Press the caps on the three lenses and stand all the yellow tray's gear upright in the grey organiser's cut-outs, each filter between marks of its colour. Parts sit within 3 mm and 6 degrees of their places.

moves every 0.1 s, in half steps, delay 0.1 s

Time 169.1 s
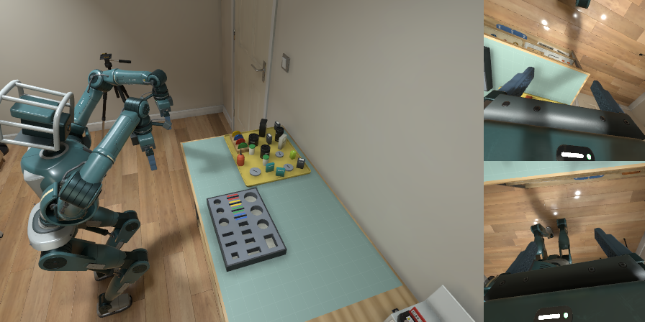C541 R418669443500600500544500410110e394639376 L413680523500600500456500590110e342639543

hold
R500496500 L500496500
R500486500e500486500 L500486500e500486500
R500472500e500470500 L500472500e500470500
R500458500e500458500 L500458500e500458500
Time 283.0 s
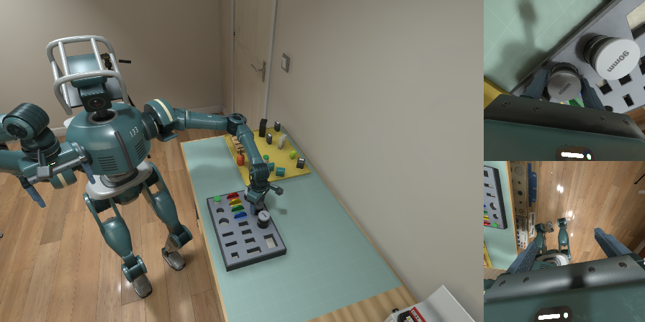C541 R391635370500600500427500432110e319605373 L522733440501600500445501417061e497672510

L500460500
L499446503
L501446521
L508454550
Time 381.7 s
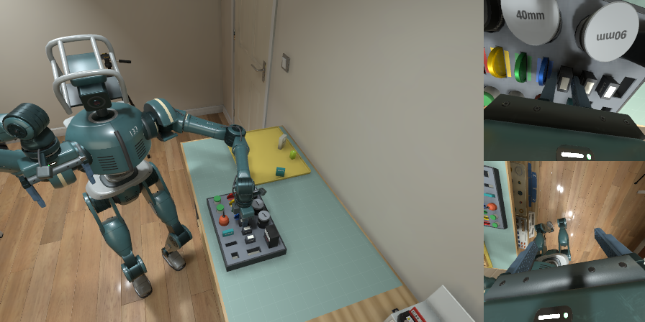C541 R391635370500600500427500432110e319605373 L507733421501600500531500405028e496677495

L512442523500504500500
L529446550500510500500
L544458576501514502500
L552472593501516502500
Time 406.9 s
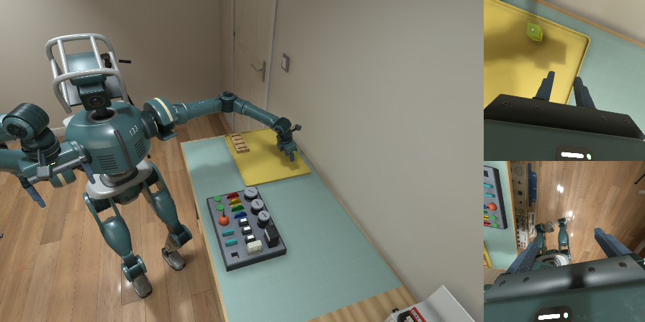C541 R391635370500600500427500432110e319604373 L567721517530594514541500409038e485663545

L539522603501496497500
L537524595
L528526574
L518524548502500499500
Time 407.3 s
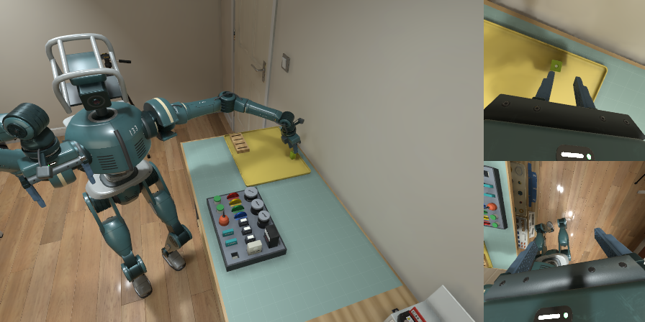C541 R391635370500600500427500432110e319604373 L574726536531594515543500410038e485664544

L508518523
L503508508
hold
hold
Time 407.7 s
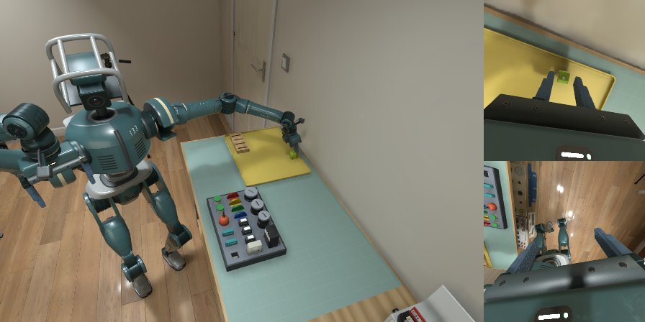C541 R391635370500600500427500432110e319604373 L575729539531594515543501410038e485665543

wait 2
L500520500
L499538498
L499536498
L500520500
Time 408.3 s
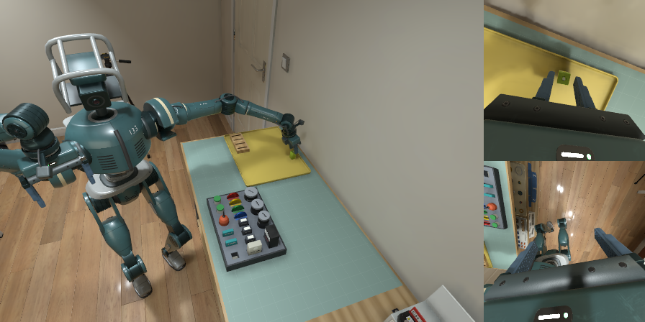C541 R391635370500600500427500432110e319604373 L575732539531594515543501409038e486666543

hold
hold
L500500500
L500500500500500500480
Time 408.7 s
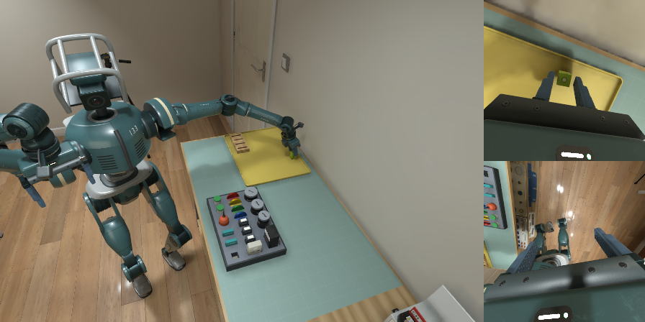C541 R391635370500600500427500432110e319604373 L575735539531594515543501410038e486667542

hold
hold
hold
hold
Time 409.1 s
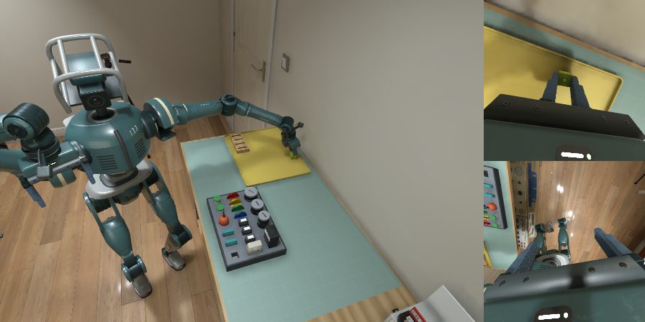C541 R391635370500600500427500432110e319604373 L575735539531594515543501410023e486667542

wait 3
L498484497
L494468487
L481454460
L466450432
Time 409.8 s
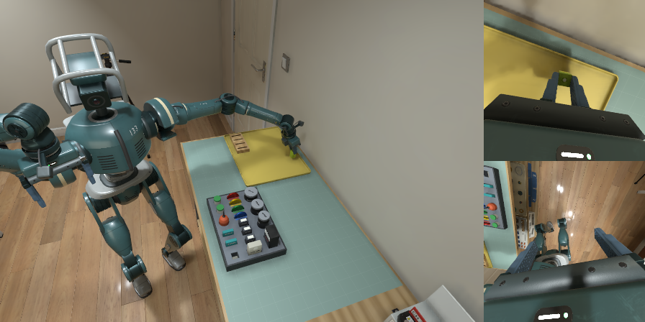C541 R391635370500600500427500432110e319604373 L573730535531594515543501410023e485665544

L459452413500502500500
L454460406
L452466402500502500500
L451470401
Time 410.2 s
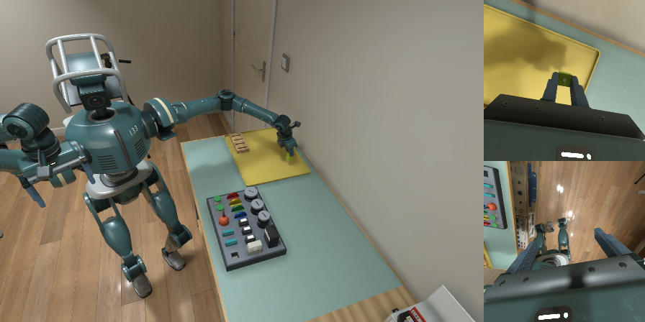C541 R391635370500600500427500432110e319604373 L564721516532593515542501409023e483663547

L452472398498504501500
L452476398
L452478398
L450480399501502502500
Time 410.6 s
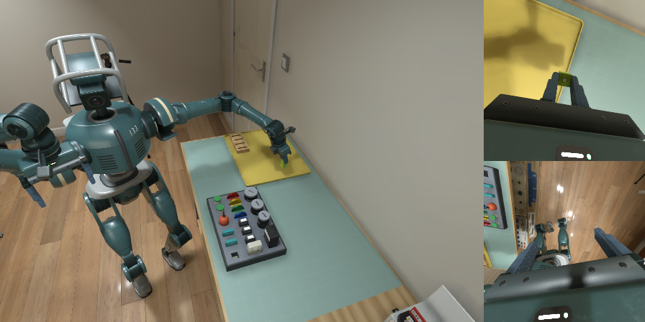C541 R391635370500600500427500432110e319604373 L554715495532594514540500408023e486664543

L450480399500504500500
L452482398e527506450
L452484398500502500500e527504445
L452484398501502502500
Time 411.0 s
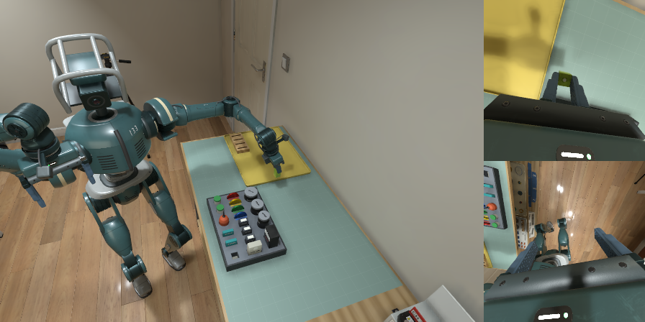C541 R391635370500600500427500432110e319604373 L543711474533594514539500408023e491665533

L450486399501504502500
L450488399
L449490397
L451492396500502500500
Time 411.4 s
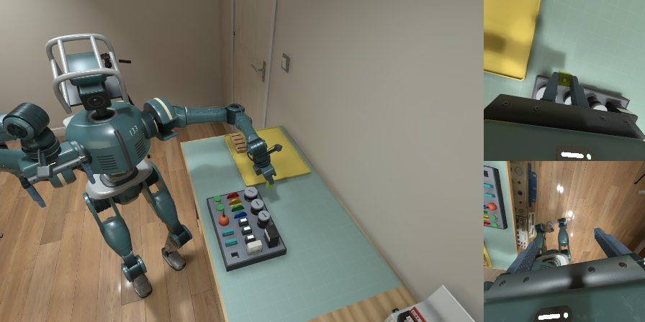C541 R391635370500600500427500432110e319604373 L533709453532594513537501407023e496667517

L451494396
L450494399500504500500
L449496397
L449500397e495496406
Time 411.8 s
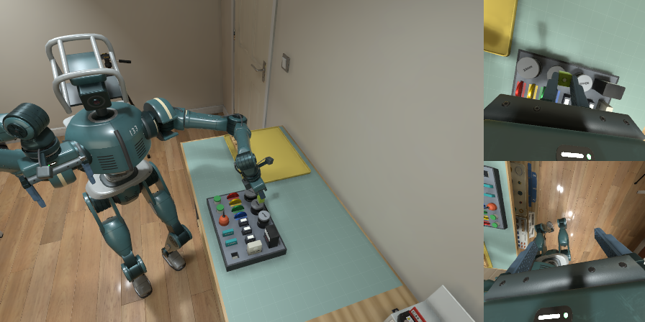C541 R391635370500600500427500432110e319604373 L522708431533594513535501406023e497669497

L449504397498502501500e490480407
L452506398497504499500e484482408
L451510396e476494402
L449516397e467502400
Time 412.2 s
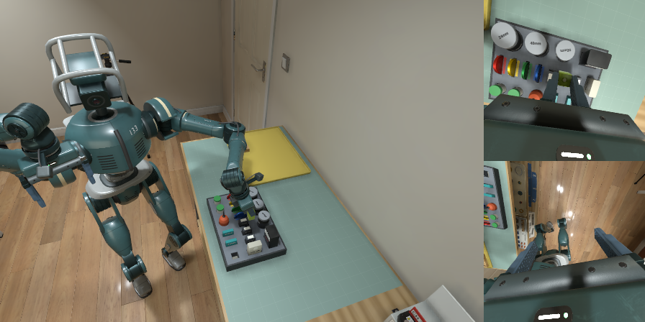C541 R391635370500600500427500432110e319604373 L512709410533594512534500406023e494666477

L451524401500502500500
L453534404500504500500
L460550419
L469558437
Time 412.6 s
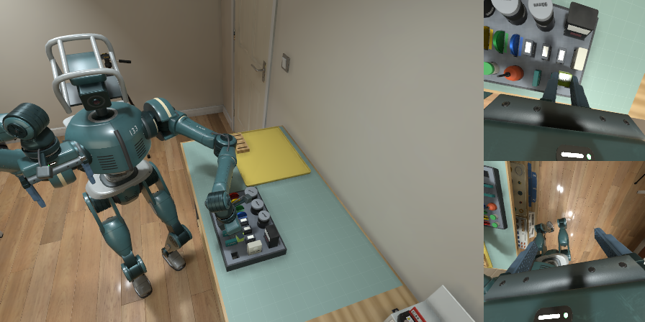C541 R391635370500600500427500432110e319604373 L502716390533594512532501405023e484668458

L483554461
L495538484
L501520497
hold
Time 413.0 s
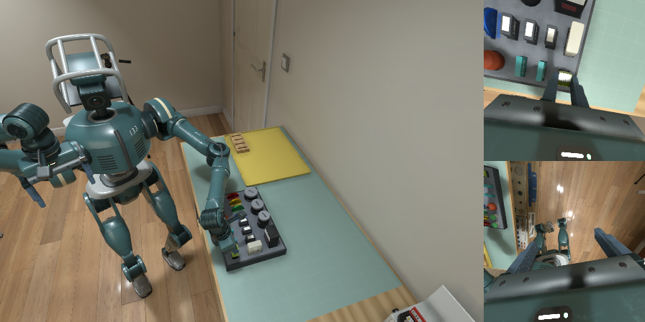C541 R391635370500600500427500432110e319604373 L500724385533594511532500405023e480672454

hold
hold
L501504502500502500500
L501508502
L500514500
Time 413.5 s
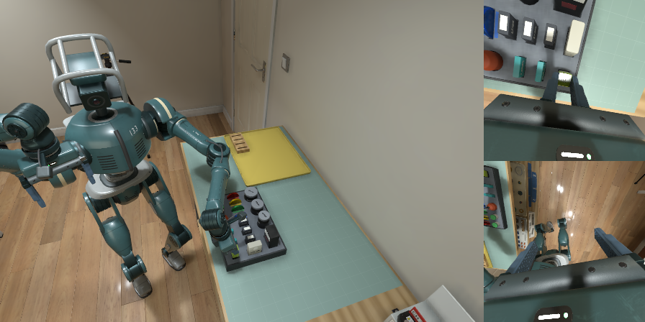C541 R391635370500600500427500432110e319604373 L500725385533594511531500405023e480672454

L500516500
L500522500
L500526500
L500528500
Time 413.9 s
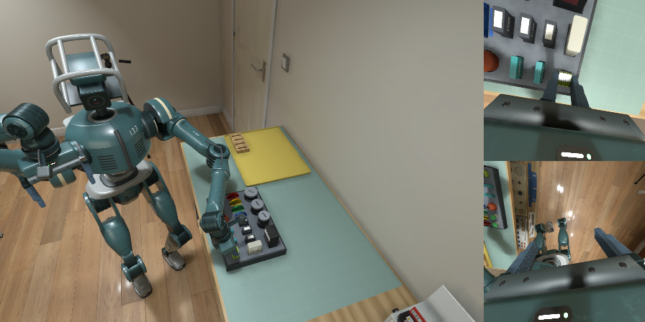C541 R391635370500600500427500432110e319604373 L500730385533594511531500405023e480674454

L500526500
L500522500
L500514500
hold
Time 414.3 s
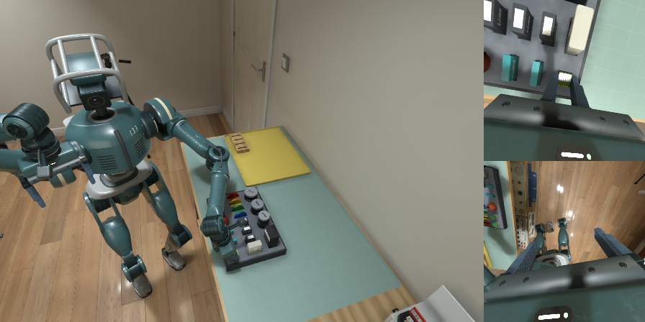C541 R391635370500600500427500432110e319604373 L500734385533594511531500405023e479676454

L499504498
hold
hold
L500500500
hold
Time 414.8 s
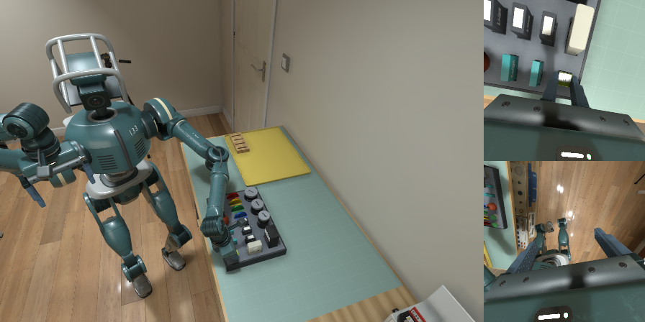C541 R391635370500600500427500432110e319604373 L500734385533594511531500405023e479676453

hold
hold
L500500500500500500510
L500500500500500500509
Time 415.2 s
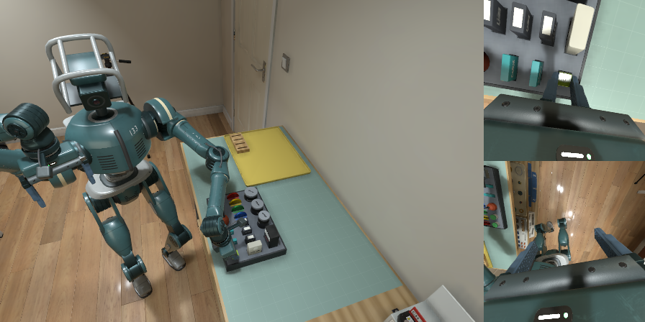C541 R391635370500600500427500432110e319604373 L500734385533594511531500405027e479676454

hold
hold
L500496500
L500484500
L498462501
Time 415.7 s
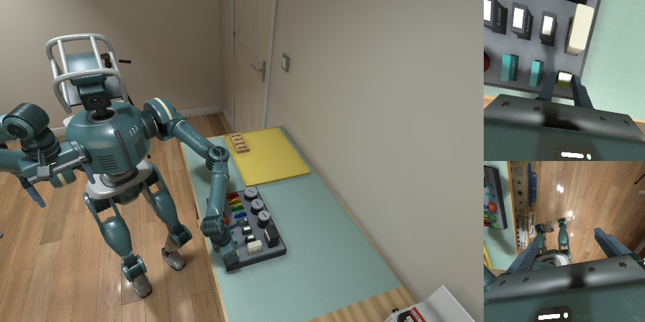C541 R391635370500600500427500432110e319604373 L500733385533594511531500405032e479676454

L496432505
L490410514
L479406530
L470414545
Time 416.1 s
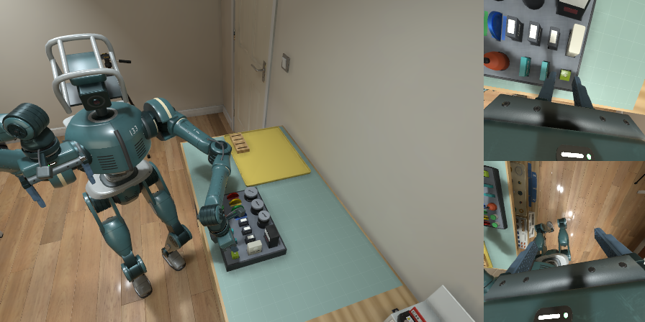C541 R391635370500600500427500432110e319604373 L497716388533594511531500405032e483669457

L466432555e532458546
L468452554500500500538e528452541
L474476540e519466530
L483494525e508482516
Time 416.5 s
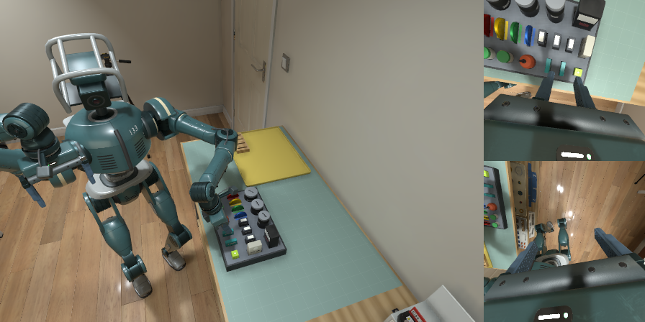C541 R391636370500600500427500432110e319605373 L491706398534594510531499405047e489661465

hold
L498502504
hold
hold
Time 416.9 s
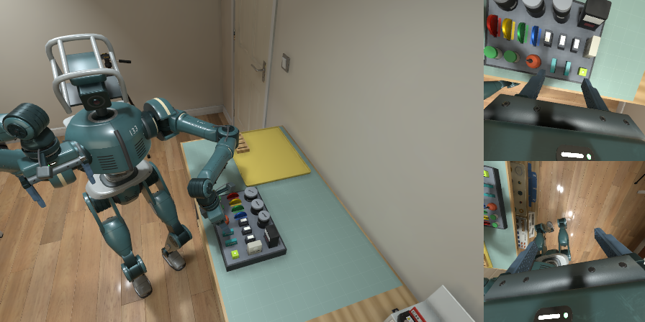C541 R391635370500600500427500432110e319604373 L490706400533594510531499405070e489659466

hold
hold
hold
hold
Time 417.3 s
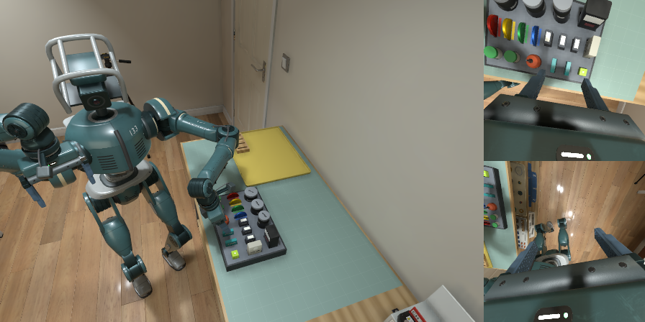C541 R391635370500600500427500432110e319604373 L490706400533594510531500405070e489660466

hold
hold
hold
hold
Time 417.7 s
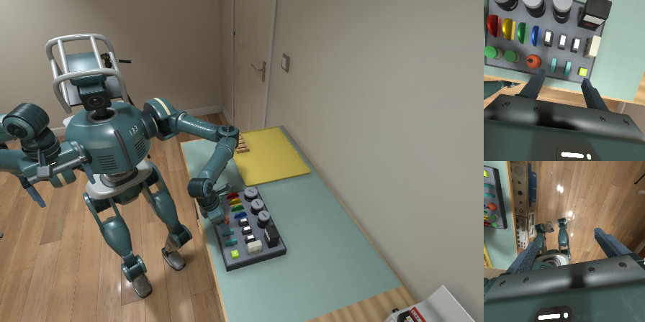C541 R391635370500600500427500432110e319604373 L490706400533594510531500405070e489660466

done
